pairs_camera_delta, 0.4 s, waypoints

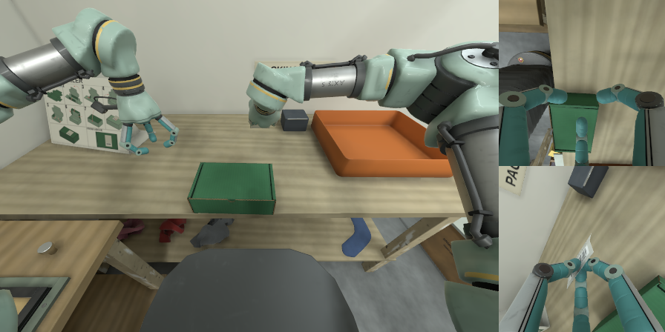R 42 -155 557, 0 -2 100, -1 100 2, 0, tips 0 -10 145, 5 1 145, -5 1 145. L -262 -54 468, 0 74 67, -53 -57 63, 47, tips 0 31 132, 27 -16 133, -27 -16 133. Base. Head 0 42. Camera 457, 0 -74 -67

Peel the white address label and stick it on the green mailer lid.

R: position x=-97 y=+66 z=-92 rotation rx=-5.8 ry=+0.7 rz=+0.5 grip=+26 thumb thumb_x=+0 thumb_y=+22 thumb_z=-14 index index_x=-27 index_y=-13 index_z=-23 middle middle_x=+28 middle_y=-14 middle_z=-24 | L: position x=-7 y=-28 z=+35 rotation rx=+0.5 ry=+21.2 rz=+19.7 grip=-1 thumb thumb_x=+0 thumb_y=+0 thumb_z=+0 index index_x=+0 index_y=+0 index_z=+0 middle middle_x=+0 middle_y=+0 middle_z=+0 | base forward=+0 left=+0 turn_left=+0.0 | head pan=+0.2 tilt=+0.0
